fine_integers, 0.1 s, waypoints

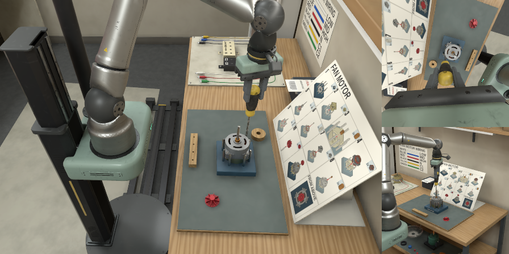R 473 -24 257, -2 -1 -100, -94 -33 2, 31. Base. Camera 342 -717 802, -5 72 -69, 100 5 -2
47260,-2389,25733,25483,-18008,-65,3109,0,0,0

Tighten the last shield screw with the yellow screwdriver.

47060,-2399,25533,19385,-24380,6,2172,1,-8,0
